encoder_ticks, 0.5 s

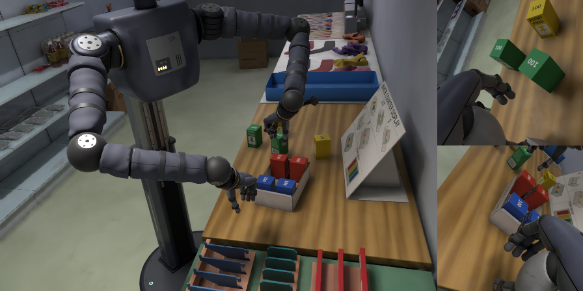R joints 59 33 -89 85 104 -52 -76, 454 -53 131, 5 7 -100, -36 93 5, 39, tips 15 19 124, 21 74 125, 4 74 125, -12 74 122, -21 38 54. L joints 68 57 -109 108 -90 88 31, 296 310 132, -3 -7 -100, 94 -34 0, 62, tips 15 -8 125, 23 -85 126, 7 -85 126, -10 -41 65, -21 -39 59. Torso joints 870. Base. Camera 1106 -624 825, -68 54 -49, 67 74 -12
2718,2428,1039,3017,3231,1458,1182,39,15,19,124,21,74,125,4,74,125,-12,74,122,-21,38,54,2824,2700,807,3278,1025,3046,2404,62,15,-8,125,23,-85,126,7,-85,126,-10,-41,65,-21,-39,59,870,0,0,2048

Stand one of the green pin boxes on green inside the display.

2718,2428,1039,3018,3230,1459,1183,39,15,19,124,21,74,125,4,73,125,-12,74,122,-21,38,54,2859,2764,672,3426,746,3105,2065,61,15,-9,125,23,-85,126,7,-85,126,-10,-41,66,-21,-39,59,870,0,0,2048
